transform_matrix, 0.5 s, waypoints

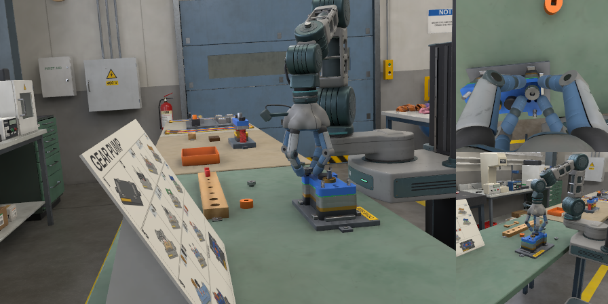R 366 208 952, 0 -1 -100, -77 -64 0, 35, tips 0 -27 157, 27 0 157, 0 27 157, -27 0 157. Base. Camera 656 1271 1177, -9 -98 -16, -99 10 -6
matrix: 0.635 -0.772 0.004 0.366 -0.772 -0.635 -0.007 0.208 0.008 0.001 -1.000 0.952; gripper: 0.035; thumb: 0.000 -0.027 0.157; index: 0.027 0.000 0.157; middle: 0.000 0.027 0.157; ring: -0.027 0.000 0.157
base: 0.000 0.000 0.000

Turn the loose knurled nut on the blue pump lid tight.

matrix: 0.631 -0.776 0.004 0.366 -0.776 -0.631 -0.006 0.208 0.007 0.001 -1.000 0.953; gripper: 0.022; thumb: 0.000 -0.020 0.157; index: 0.020 0.000 0.157; middle: 0.000 0.020 0.157; ring: -0.019 0.000 0.157
